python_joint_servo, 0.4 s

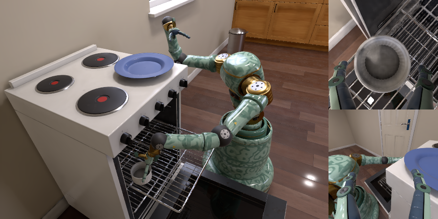R joints 94 45 -7 97 -45 93 -105, 367 -162 439, -7 97 -21, 100 7 0, 83, tips 0 -50 96, 0 49 97. L joints 84 30 -47 51 52 -70 95, 665 251 49, 48 -5 -88, -10 -100 1, 83, tips 0 59 91, 0 -58 92. Torso joints 67. Camera 680 842 783, -17 -79 -59, -97 24 -5
right.servo_j([1.637, 0.781, -0.125, 1.700, -0.782, 1.620, -1.829])
right.gripper.move(0.083)
right.move_thumb(0.000, -0.050, 0.096)
right.move_index(0.000, 0.049, 0.097)
left.servo_j([1.468, 0.518, -0.812, 0.894, 0.905, -1.214, 1.663])
left.gripper.move(0.083)
left.move_thumb(0.000, 0.059, 0.091)
left.move_index(0.000, -0.058, 0.092)
torso.move(0.067)

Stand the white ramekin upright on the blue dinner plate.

left.servo_j([1.474, 0.489, -0.813, 0.828, 0.902, -1.181, 1.634])
